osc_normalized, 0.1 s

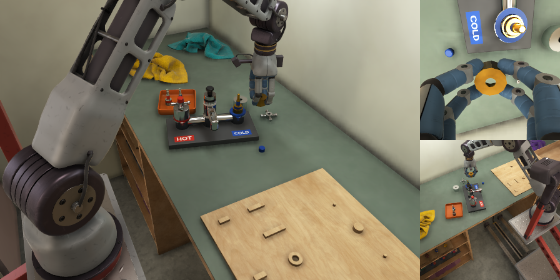R 873 241 126, 0 -1 -100, 36 93 -1, 16, tips 19 -15 145, 18 17 145, -18 18 145, -18 -16 146. Base. Camera 348 -484 690, 34 69 -64, 90 -44 -1

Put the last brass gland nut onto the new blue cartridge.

[-0.068, 0.095, 0.067, 0.000, 0.000, 0.000, 0.97, 0.000, 0.000, 0.000, 0.000, 0.000, 0.000, 0.000, 0.000, 0.000, 0.000, 0.000, 0.000, 0.000, 0.000, 0.000]
